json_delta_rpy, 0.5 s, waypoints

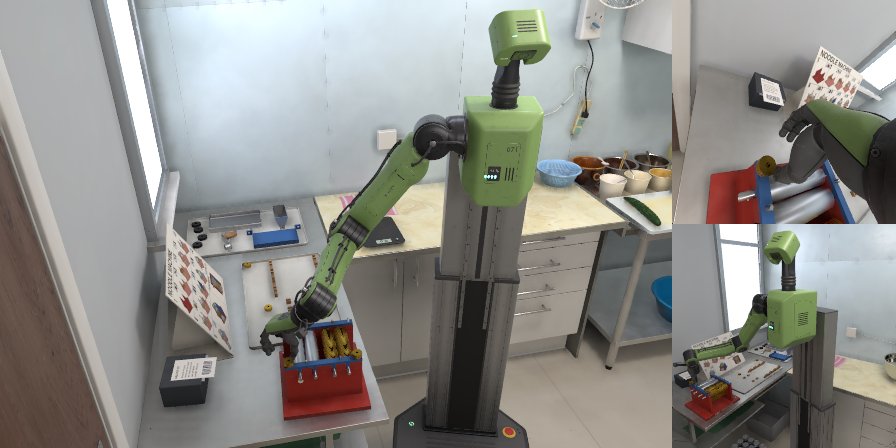R 385 -532 1002, -1 -4 -100, -31 -95 4, 47, tips 10 17 124, 23 79 125, 6 79 126, -10 40 66. Base. Camera 1412 -211 1973, -86 -14 -49, -14 99 -3

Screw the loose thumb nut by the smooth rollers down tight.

{"arm": {"position": {"x": 15.2, "y": 5.5, "z": -0.9}, "rotation": {"roll": 1.5, "pitch": -0.5, "yaw": 0.2}, "grip": 0.54, "thumb": {"thumb_x": 6.4, "thumb_y": -4.4, "thumb_z": 0.5}, "index": {"index_x": -0.3, "index_y": 0.1, "index_z": -0.1}, "middle": {"middle_x": 0.0, "middle_y": -0.8, "middle_z": 0.0}, "ring": {"ring_x": 0.0, "ring_y": -0.2, "ring_z": -0.2}}, "base": {"forward": 0.1, "left": 0.0, "turn_left": 0.0}}
